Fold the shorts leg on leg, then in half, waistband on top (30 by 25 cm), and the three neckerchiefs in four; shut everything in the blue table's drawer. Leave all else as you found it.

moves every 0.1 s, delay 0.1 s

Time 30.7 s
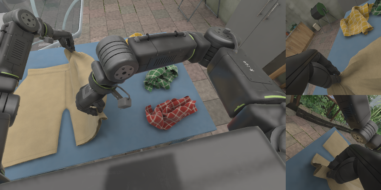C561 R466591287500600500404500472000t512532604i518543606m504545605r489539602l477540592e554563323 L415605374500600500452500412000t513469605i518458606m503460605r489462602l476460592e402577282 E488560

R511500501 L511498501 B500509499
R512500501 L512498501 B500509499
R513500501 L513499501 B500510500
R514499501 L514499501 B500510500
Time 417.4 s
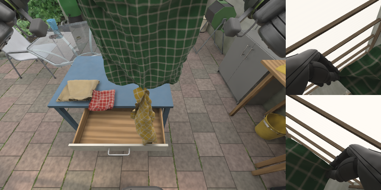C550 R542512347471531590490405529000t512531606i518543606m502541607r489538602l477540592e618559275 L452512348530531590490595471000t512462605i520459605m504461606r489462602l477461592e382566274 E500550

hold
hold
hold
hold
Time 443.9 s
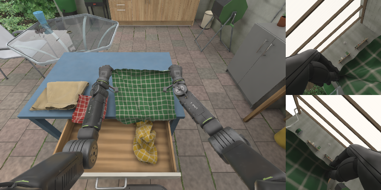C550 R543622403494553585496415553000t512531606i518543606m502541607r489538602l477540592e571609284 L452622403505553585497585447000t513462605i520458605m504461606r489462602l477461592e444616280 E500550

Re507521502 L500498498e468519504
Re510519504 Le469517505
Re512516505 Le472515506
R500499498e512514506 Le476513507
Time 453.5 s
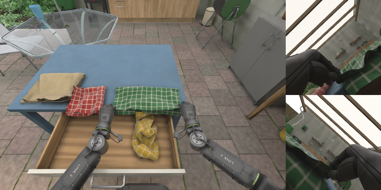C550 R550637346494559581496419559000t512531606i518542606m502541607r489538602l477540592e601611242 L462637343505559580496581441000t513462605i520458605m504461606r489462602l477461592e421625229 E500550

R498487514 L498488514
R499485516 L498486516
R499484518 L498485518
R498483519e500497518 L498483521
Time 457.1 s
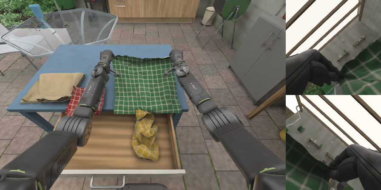C550 R544609419494556583496417556000t512531606i518542606m502541607r489538602l477540592e564596297 L454609417505556583496583444000t513462605i520458605m504461606r489462602l477461592e442602294 E500550

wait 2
L500497497
hold
R500498497
hold
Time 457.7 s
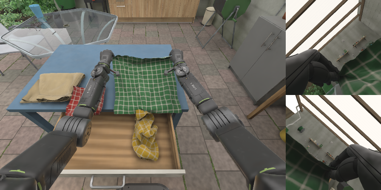C550 R544609419494556583496417556000t512531606i518542606m502541607r489538602l477540592e564596297 L454609417505556583497583444000t513462605i520458605m504461606r489462602l477461592e442602294 E500550

hold
hold
R501501496499500500500 L500501496499500500500
R501505493 L501504494498500500500
R502508491498500500500 L501508492497500500500
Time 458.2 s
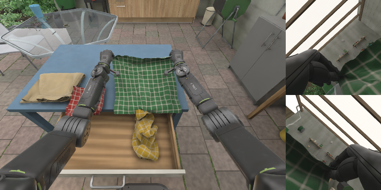C550 R544610418494557582496418556000t512531606i518542606m502541607r489538602l477540592e565596296 L454610417505557582497582443000t513462605i520458605m504461606r489462602l477461592e440602293 E500550

R502510489497500500500 L502510490497500500500
R503509488497500500500 L502511489497500500500
R503510486496500499500 L503511487496500501500
R503508484496500499500 L504509484496500501500
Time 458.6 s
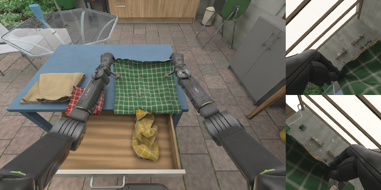C550 R545614415494559580496419559000t512531606i518542606m502541607r489538602l477540592e567599294 L455614414505560580496580440000t513462605i520458605m504461606r489462602l477461592e436604291 E500550

R503507482496500499500 L504507482496500501500
R503505479496500500500 L504505479497500500500e477504490
R503503476 L504504476497500500500e476504488
R503502474497500500500 L504503473497500500500e476505486
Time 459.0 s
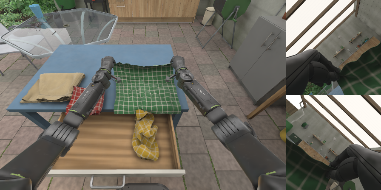C550 R546616409495563578495422563000t512531606i518542606m502541607r489538602l477540592e576600290 L456616408504563578496578437000t513462605i520458605m504461606r489462602l477461592e428605288 E500550

R503502472497499500500 L504502471497501500500
R503502470497499500500 L504502470497501500500
R503502469497499500500 L504502469497501500500
R502503468497500500500 L504503468497500500500
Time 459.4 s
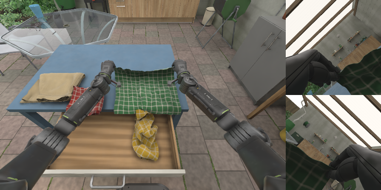C550 R547617399494565576495424565000t512531606i518542606m502541607r489538602l477540592e585601284 L458617398505565576496576435000t513462605i520458605m504461606r489462602l477461592e421607282 E500550

R503503469 L504504468
R503504470 L503504469
R503505470e518502482 L503504470
R503505471e517502482 L503504471
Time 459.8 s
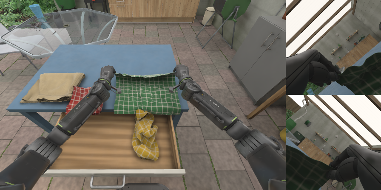C550 R548619390495567574495425566000t512531606i518542606m502541607r489538602l477540592e592603278 L459618388504567574496574433000t513462605i520458605m504461606r489462602l477461592e416611275 E500550

R502504471e515502482 L504504471
R502505472e512504482 L503505472
R502504474e511503482 L502505473
R502504476e510503484 L502505475
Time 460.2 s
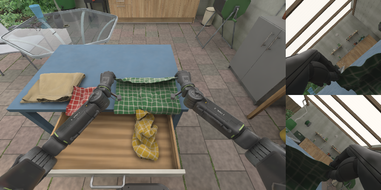C550 R548620382494567574495425566000t512531606i518542606m502541607r489538602l477540592e596603273 L460620380505567574496574433000t513462605i520458605m504461606r489462602l477461592e414613270 E500550

R502504478e509503485 L502504477
R502504480e508503487 L502503480
R501503483e506502489 L501502483
R500501488e504501493 L501502488
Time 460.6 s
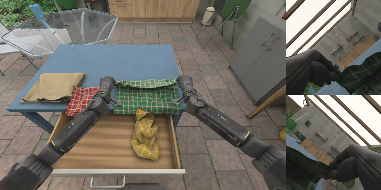C550 R549622374494567574495425566000t512531606i518542606m502541607r489538602l477540592e600604267 L460621372505567574496574433000t513462605i520458605m504461606r489462602l477461592e412615263 E500550

Re501500496
hold
hold
hold
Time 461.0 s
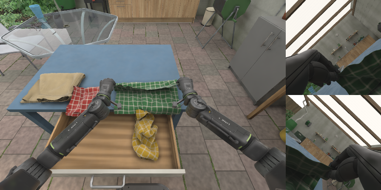C550 R549622372494567574495425566000t512531606i518542606m502541607r489538602l477540592e600605265 L461622371505567574496574433000t513462605i520458605m504461606r489462602l477461592e412616262 E500550

hold
hold
hold
L500500500
hold
hold
L500500500
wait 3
R501500494 L500500494
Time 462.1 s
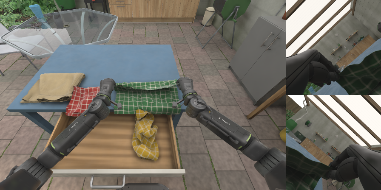C550 R549622372494567574495425566000t512531606i518542606m502541607r489538602l477540592e600605265 L461622371505567574496574433000t513462605i520458605m504461606r489462602l477461592e412616262 E500550

R501500489 L501500489
R501501484 L501501484
R501502480501500500500 L501501482501500500500e495502489
R501502478 L501503480
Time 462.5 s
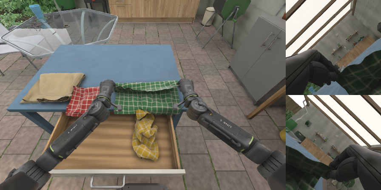C550 R549622369494567574495425566000t512531606i518542606m502541607r489538602l477540592e601605263 L461623368505567574496575433000t513462605i520458605m504461606r489462602l477461592e412616260 E500550

R501503476501500500500 L501504479502500500500
R502504475502500500500 L502505477
R501505474 L502505476502500500500
R501506473502500500500 L502506475502500500500
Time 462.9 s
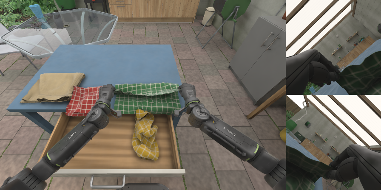C550 R550624360494565576495424565000t512531606i518542606m502541607r489538602l477540592e604606256 L462624360505565576496576435000t513462605i520458605m504461606r489462602l477461592e410618253 E500550

R501506473502500500500 L501507475503500500500
R501508473503500500500 L501508475503500500500
R500509473504500500500e504502480 L501509475504500500500e502505476
R500511474504500500500 L501511476504500500500
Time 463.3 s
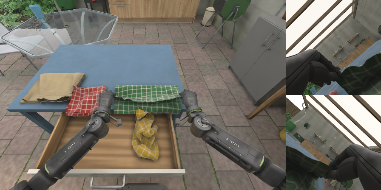C550 R550626352494563577495422563000t512531606i518542606m502541607r489538602l477540592e605607249 L462627352505563578496578437000t513462605i520458605m504461606r489462602l477461592e410620245 E500550

R500512475504500500500 L501512478504500500500
R500513478504500500500 L501513480504500499500
R500514480504500500500 L501513482504500499500
R499514483504500501500 L501514485504500500500
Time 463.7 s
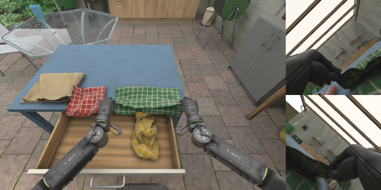C550 R550631345494559580495420559000t512531606i518542606m502541607r489538602l477540592e606608243 L462631345505559581496581441000t513462605i520458605m504461606r489462602l477461592e412621237 E500550

R500515485504500501500 L500514487504500500500
R500515488504500501500 L500515489504500500500
R500515490504500500500 L500514491504500499500
R499513491504500500500 L501513492
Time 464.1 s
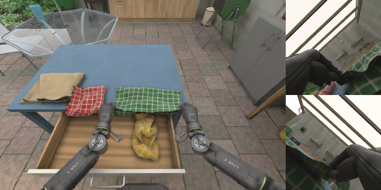C550 R550635341494556583496417556000t512531606i518542606m502541606r489538602l477540592e605609240 L462635342505556583496583444000t513462605i520458605m504461606r489462602l477461592e414622233 E500550

R499511493 L501511494503500500500
R499508495502500500500
hold
hold
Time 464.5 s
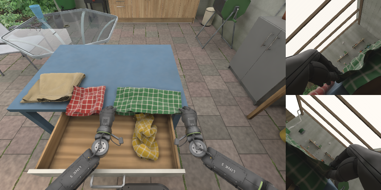C550 R550639339494553584496415553000t512531606i518542606m502541606r489538602l477540592e603611238 L463638341505553585496585447000t513462605i520458605m504461606r489462602l477461592e415622232 E500550

hold
R500499499
hold
Rt502518493i498491496m502495497r500502500l500501500 L499500499t501487495i497507497m500503498r500499500l499498500
R501500499t501508496i499500499m501503498r500508501l499506501 L499501498t501498498i498500499m499495500r499493500l498493501
Rt501496499i500509500m500511499r499513501l500514501 Lt500511500i499490501m500489501r500487500l499486501
Rt501492499i500514500m501514499r500514500l500516500 Lt501515500i500487501m500486501r499485500l500486500
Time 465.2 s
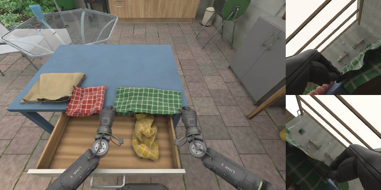C550 R550639339494553584496415553001t512531604i517544606m503545605r489545603l476546593e603610238 L463639340505553585496585447000t511464604i518457606m503457605r489455602l475453592e415622232 E500550

Rt501490500i500514499m501512500 Lt501516500i499485500m500488500r501490500l501489500
Rt500494500i500508500m501506500r501506500 Lt500508500i499489499m500492499r501494500l501494499
Ri500502500m500501500l501502500 Li500496499
Lt500499500i500501499m500498500
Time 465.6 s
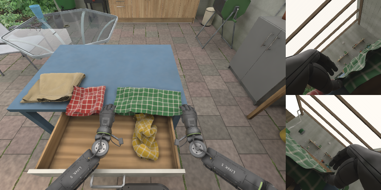C550 R550639339494553584496415553021t513523604i517556605m504556605r490555602l476558592e603610238 L463639340505553585496585447022t512478604i518442606m503444605r490444602l477443592e415622232 E500550

R501499499 Lt500499500
R508499498 L498499495i500501500
R516499497 L496499490
R520499494500499500500 L495499485
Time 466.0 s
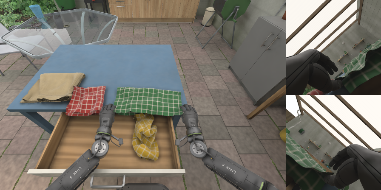C550 R552639338494553584496415553020t513523604i517556605m503556605r490556603l477558592e605609237 L462639339505553584496585447020t512477604i518444605m503444605r490444602l477442591e414622230 E500550

R520499492500497500500 L496498482
R517498488500495500500 L497496480
R514497485500494500500 L499493479
R510495481500493500500 L500491479
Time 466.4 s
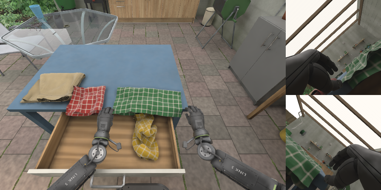C550 R558638335490553584494415553020t513523604i517556605m503556605r490556603l477558592e610603236 L461638333505553584496585447020t512477604i518444605m503444605r490444602l477442591e411620226 E500550

R507494478500493500500 L501488480
R504494477500493500500 L502487483
R502494479501494500500 L502488486
L502492491
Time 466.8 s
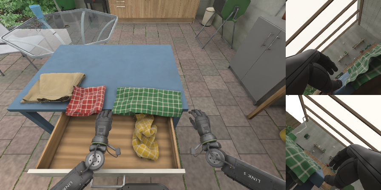C550 R560637328483553583489415552020t513523604i517556605m503556605r490556603l477558592e616596234 L462634327505553585496585447020t512477604i518444605m503444605r490444602l477442591e410619221 E500550

R500498493500498500500 L501496495
hold
hold
hold
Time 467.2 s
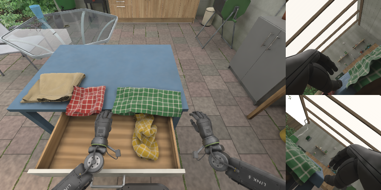C550 R560636327482553583489415552020t513523604i517556605m503556605r490556603l477558592e617595233 L462633326505553585496585447020t512477604i518444605m503444605r490444602l477442591e410618220 E500550

R499499499
R497499499 B500498500
R494499499 B500495500
R491499498 B501492500
R489500498 B501489500
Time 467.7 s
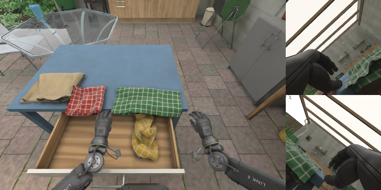C550 R559636326482553583489415552020t513523604i517556605m503556605r490556603l477558592e616596233 L462633326505553585496585447020t512477604i518444605m503444605r490444602l477442591e410618221 E500550

R486500498 B501487500
R484500498 B501486500
R482499497 B502485500
R480499497 B502485500
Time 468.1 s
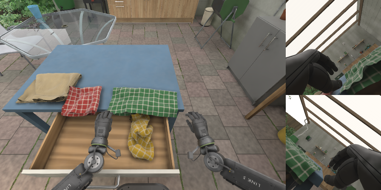C550 R554636326482553583489415552020t513523604i517556605m503556605r490556603l477558592e614599233 L462633326505553585496585447020t512477604i518444605m503444605r490444602l477442591e410618221 E500550

R480499498 B502485500
R481500498 B501485500
R482500498 B501486500
R484500497 B501488500
